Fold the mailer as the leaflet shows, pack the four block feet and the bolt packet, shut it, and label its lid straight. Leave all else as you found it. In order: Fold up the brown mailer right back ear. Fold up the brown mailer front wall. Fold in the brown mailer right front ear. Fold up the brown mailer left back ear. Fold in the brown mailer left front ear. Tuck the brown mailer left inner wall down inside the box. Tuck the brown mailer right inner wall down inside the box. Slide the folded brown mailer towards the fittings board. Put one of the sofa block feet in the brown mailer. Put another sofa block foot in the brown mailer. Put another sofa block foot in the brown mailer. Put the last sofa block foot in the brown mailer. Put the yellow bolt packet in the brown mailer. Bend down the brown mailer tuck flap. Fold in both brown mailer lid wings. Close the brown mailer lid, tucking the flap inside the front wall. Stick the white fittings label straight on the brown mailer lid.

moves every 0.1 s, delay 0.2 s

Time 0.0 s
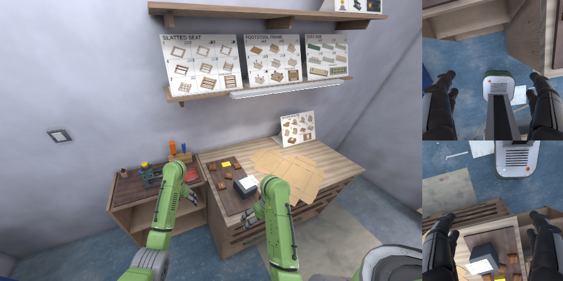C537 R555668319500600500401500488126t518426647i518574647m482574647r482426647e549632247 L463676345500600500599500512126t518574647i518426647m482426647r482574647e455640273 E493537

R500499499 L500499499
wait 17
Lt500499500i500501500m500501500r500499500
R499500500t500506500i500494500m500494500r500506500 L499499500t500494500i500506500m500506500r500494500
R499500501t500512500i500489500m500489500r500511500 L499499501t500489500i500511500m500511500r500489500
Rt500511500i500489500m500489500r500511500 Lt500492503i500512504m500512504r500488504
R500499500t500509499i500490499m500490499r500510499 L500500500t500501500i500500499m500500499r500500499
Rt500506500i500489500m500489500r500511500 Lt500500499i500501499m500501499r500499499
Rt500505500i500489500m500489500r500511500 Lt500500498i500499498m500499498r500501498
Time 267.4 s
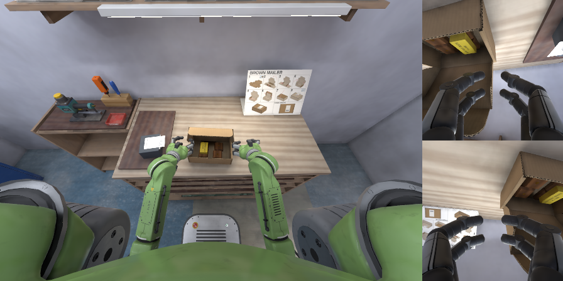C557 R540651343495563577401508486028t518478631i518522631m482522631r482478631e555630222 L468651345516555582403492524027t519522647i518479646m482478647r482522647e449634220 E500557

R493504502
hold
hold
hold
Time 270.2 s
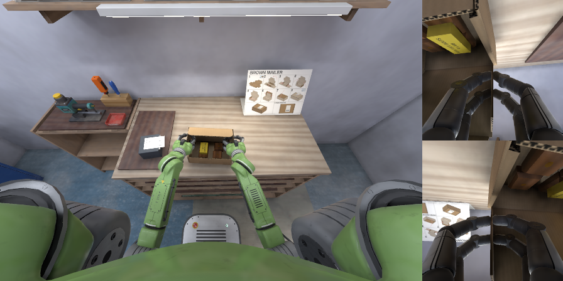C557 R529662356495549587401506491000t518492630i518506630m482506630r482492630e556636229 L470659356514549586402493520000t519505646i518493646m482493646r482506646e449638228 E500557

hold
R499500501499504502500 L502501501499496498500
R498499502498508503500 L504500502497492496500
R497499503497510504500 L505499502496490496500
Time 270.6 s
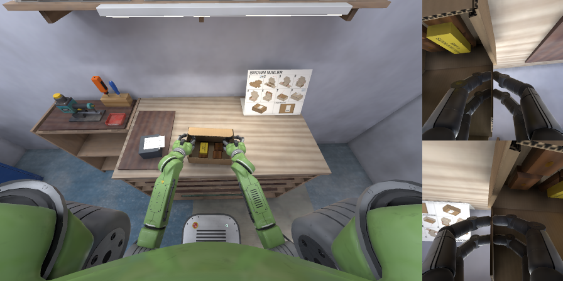C557 R529662356496549587401506491000t518492630i518506630m482507630r482492630e556636229 L470659356513549586402493519000t519505646i518493646m482493646r482505646e449638227 E500557

R496499503497511505500 L506499502496489496500
R494500503498516506500 L508501502497484494500
R493502502501519507500 L509502501500481493500
R496505499507513505500 L506506498507487494500
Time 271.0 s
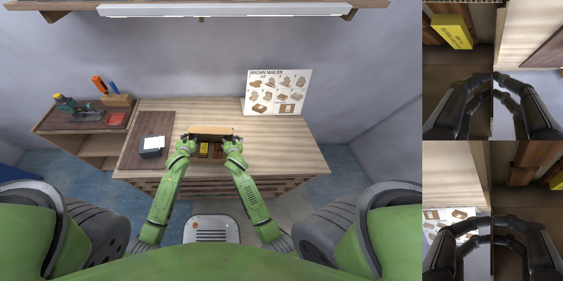C557 R528661357506553585400499508000t517492630i518506630m482507630r482492630e555636234 L472659357503553584400500503000t519505646i518493646m482493646r482505646e449637231 E500557

R499509496513505502500 L502511495513495496500
R501511494516500499500 L499513493516500498500r500462472
R501512493516498498500 L498514493516502500500
R502511495514496497500 L498513494515503501500
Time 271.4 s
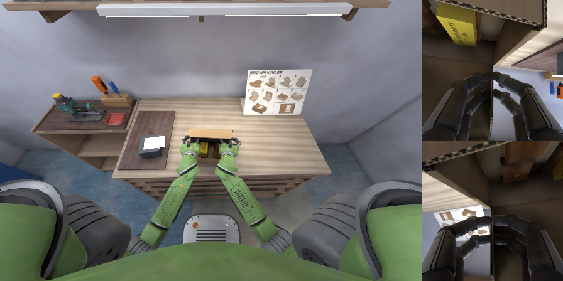C557 R526662356517542589403491522000t517492630i518506630m482507631r482492630e556638236 L474661355493542590401508488000t519505646i518493646m482493647r482505646e446639231 E500557

R503511497511495497500t501515489m500474478 L498512496512504502500
R502508499506497498500 L498509498507504502500
R501504500502499499500 L499505500
L500503501
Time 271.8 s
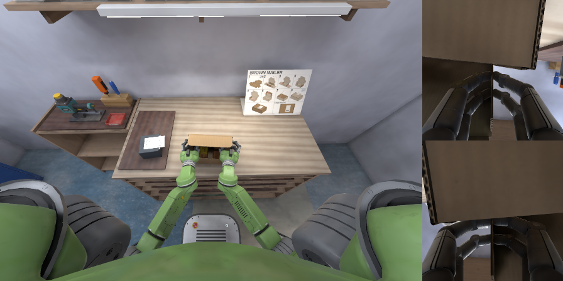C557 R527666354513524596401492515000t518492630i518506630m482507631r482492630e560640231 L473664353497524597400507495000t519505646i518493646m482493647r482505646e443640225 E500557

hold
Rt500512492i500480486m500479484r500521486
R501502501500499499500t500504497i500492496m500492495r500508496
R502502501500497498500t500499500i500500501m500500501r500500501
R502502501500497497500t500498500i500501500m500501500r500499500
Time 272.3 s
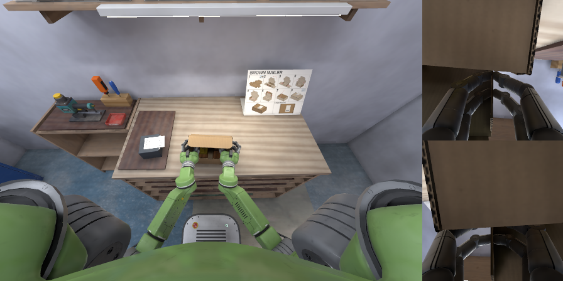C557 R527666354512523597401493514000t518492630i518506630m482506631r482492631e560640230 L473665353498523597400507496000t519505646i518493646m482493647r482505646e443640224 E500557

R502502502500497497500t500498500i500502500m500502500r500498500
R502502502500497498500t500498499i500503499m500502499r500498499
R502502502500497498500t500495500i500507500m500507500r500494500
R502502502500497497500t500488501i500512500m500512500r500488499
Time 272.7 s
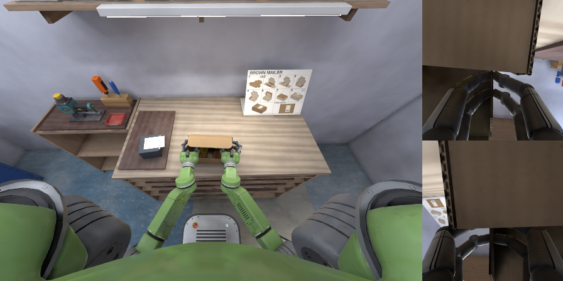C557 R527666354508522597400497509002t518489631i518507630m482508631r482490631e560640229 L473665353498523597400507496000t519505646i518493646m482493646r482505646e443640224 E500557

R502501499499497497500t500489501r500490500
R501498486499498498500t500495500r500494500
R499496473t500501499r500499500
R499495467
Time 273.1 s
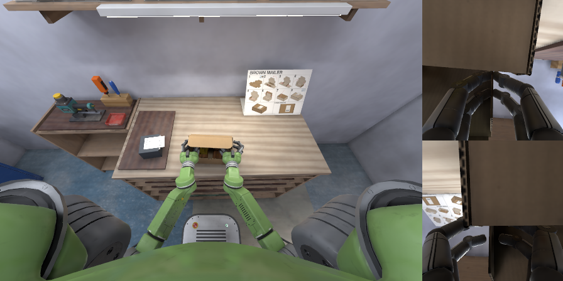C557 R528665353505522597400501505024t518478631i518518630m482519631r482480631e560639227 L473665353498523597400507496000t519505646i518493646m482493646r482505646e443640224 E500557

R499493467 Li500538471m500541468
R498490466495500501500
R497486466490501502500
R496482468487501502500
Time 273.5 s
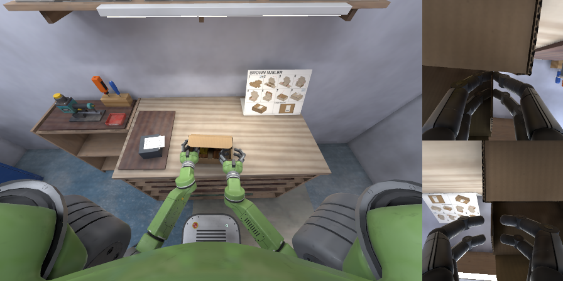C557 R527662338505524597400501504024t518480630i518520630m482520631r482480631e570635219 L473665353498523597400507496000t519505646i518493646m482493646r482505646e443640224 E500557

R495478473485501501500
R492471481483501501500e506494512
R488466491480501501500
R486468509478500501500
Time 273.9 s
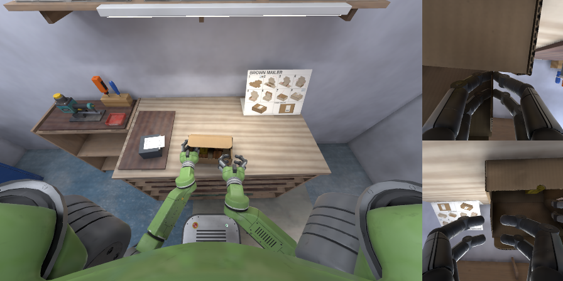C557 R525653324505543590400500506024t518480630i518520630m482520631r482480631e581628219 L473665353498523597400507496000t519505646i518493646m482493646r482505646e443640224 E500557

R485473526478500501500
R484476534479500502500
R485478536479500502500
R487485539480500501500
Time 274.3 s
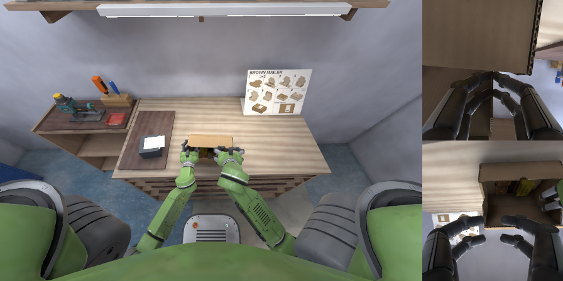C557 R519640329504569573400500506024t518480630i518520630m482520631r482480631e566630229 L473665353498523597400507496000t519505646i518493646m482493646r482505646e443640224 E500557

R488491542481500501500
R488495543482500502500
R489498541482500502500
R488511533483499501500
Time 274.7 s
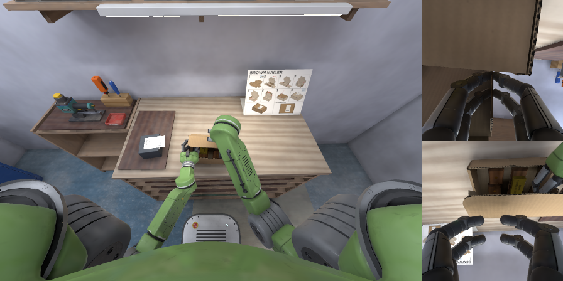C557 R513634345503587549400500506024t518480630i518520630m482520631r482480631e545623255 L473665353498523597400507496000t519505646i518493646m482493646r482505646e443640224 E500557

R487525526484499501500
R487533522484500502500
R487532519485500502500
R492524511491500501500
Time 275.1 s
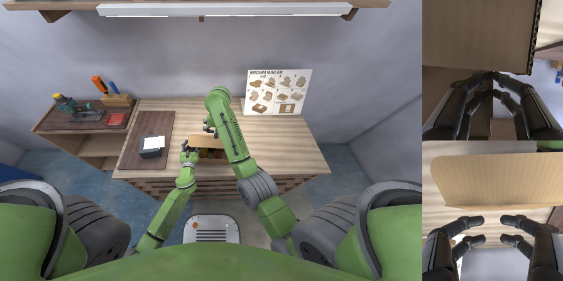C557 R507640358502597525400501505024t518480630i518520630m482520631r482480631e536612276 L473665353498523597400507496000t519505646i518493646m482493646r482505646e443640223 E500557

R497517502497500501500
R500514497
R501511497499500500500
R501508499
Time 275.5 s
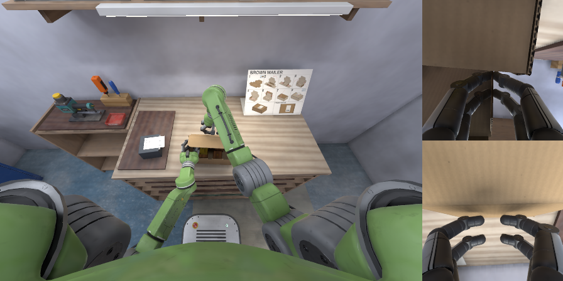C557 R504649360501599513400500505024t518480630i518520630m482520631r482480631e533608285 L473665352498523597400507496000t519505646i518493646m482493646r482505646e443640223 E500557

hold
R500503501
Ri500501501
hold
hold
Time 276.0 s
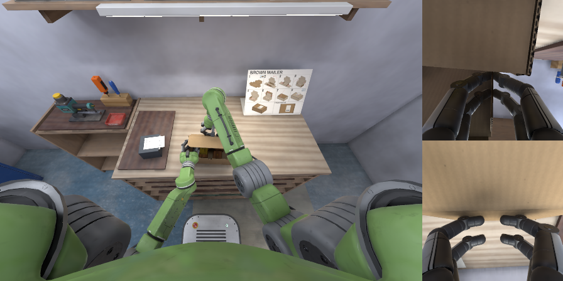C557 R504650360501599512400500505024t518480630i518519630m482520631r482480631e533610285 L473665352498523597400507496000t519505646i518493646m482493646r482505646e443640223 E500557

L500502501500501501500t500485492i500522488m500524487r500479489
L499501501500502502500t500501500i500501500m500501500r500499500
L498501501500503502500i500499500m500499500r500501500
L499501501500504502500t500501500i500499500m500499500r500501500
Ri500502502 L499502501500504503500t500500499i500498499m500499499r500501499
L499502501500503503500t500501499i500498499m500498499r500502499
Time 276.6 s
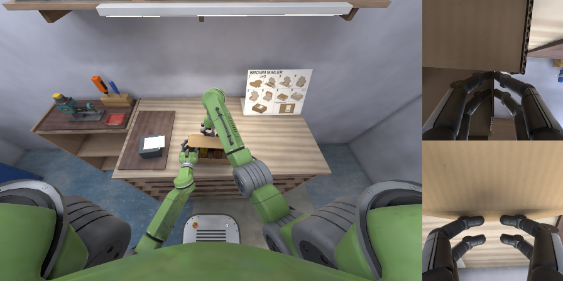C557 R504650360501599512400500505023t518480630i518519630m482520631r482480631e533610285 L472665352500523597400504499000t519508647i518492646m482491647r482507647e443640222 E500557

L500502501500503503500t500508499i500491500m500491499r500509499
L499501498500503503500t500513500i500489501m500489500r500512500
L499498486t500511500m500491500r500510501
L499495473t500504501
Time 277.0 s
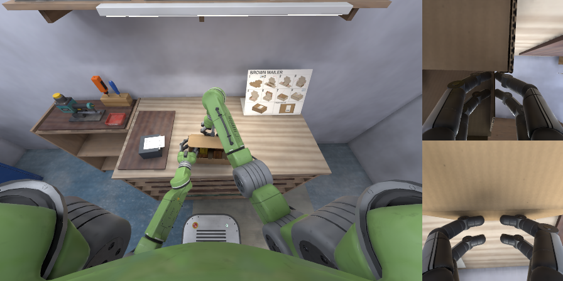C557 R504650360501599512400500505023t518480630i518519631m482520631r482480631e533610285 L472665352504523597400500505006t519511646i518489645m482488646r482510646e444639220 E500557

Ri500502501 L499494467m500499500
L499493466500500500500
L502489462493500500500t500499500
Ri500502501 L507484459486499500500
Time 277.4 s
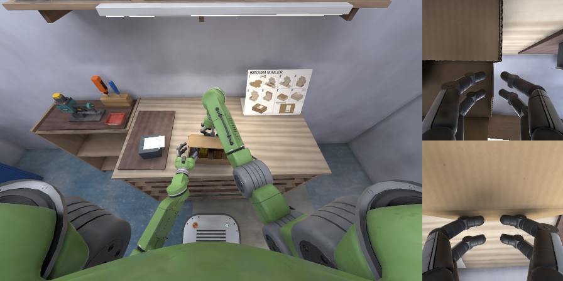C557 R504650360501599512400500505024t518480630i518520631m482520631r482480631e533610285 L471662342506523597400499506025t519521647i518480646m482480646r482520647e439635211 E500557

L514478464483499500500
L521472473481499501500
L527467483480499501500
L532465492480500501500
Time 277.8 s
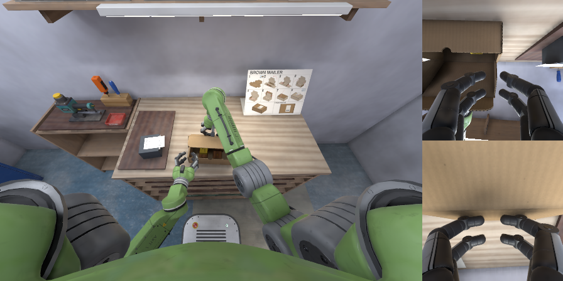C557 R504650360501599512400500505024t518480630i518520631m482520631r482480631e533610285 L474655325505539592400500505024t519520647i518480647m482480646r482520647e424626207 E500557

L531475507484501502500
L527487521488501502500
Ri500501500 L522493526491500500500
L517495524493500500500
